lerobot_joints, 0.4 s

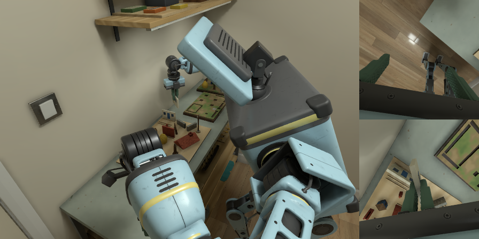R joints 135 81 -100 104 -86 95 -93, 442 -484 145, 0 -1 -100, -89 -45 0, 7. L joints 145 64 -93 120 110 -102 58, 408 301 244, -1 0 -100, 0 -100 0, 110. Torso joints 377. Base. Camera 290 624 741, 10 -82 -56, -100 -9 -4
{"right_j1.pos": 135.3, "right_j2.pos": 80.9, "right_j3.pos": -100.2, "right_j4.pos": 104.3, "right_j5.pos": -86.5, "right_j6.pos": 95.1, "right_j7.pos": -93.4, "right_grip.pos": 6, "left_j1.pos": 145.2, "left_j2.pos": 64.1, "left_j3.pos": -93.4, "left_j4.pos": 120.0, "left_j5.pos": 110.3, "left_j6.pos": -101.8, "left_j7.pos": 57.8, "left_grip.pos": 100, "t1.pos": 376.7, "forward.pos": 0.0, "left.pos": 0.0, "turn_left.pos": 0.0}

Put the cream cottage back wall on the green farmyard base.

{"right_j1.pos": 133.2, "right_j2.pos": 87.3, "right_j3.pos": -100.0, "right_j4.pos": 105.2, "right_j5.pos": -88.5, "right_j6.pos": 93.9, "right_j7.pos": -81.6, "right_grip.pos": 0, "left_j1.pos": 145.2, "left_j2.pos": 64.0, "left_j3.pos": -93.4, "left_j4.pos": 120.0, "left_j5.pos": 110.3, "left_j6.pos": -101.8, "left_j7.pos": 57.8, "left_grip.pos": 100, "t1.pos": 376.7, "forward.pos": -0.1, "left.pos": 0.1, "turn_left.pos": 0.0}
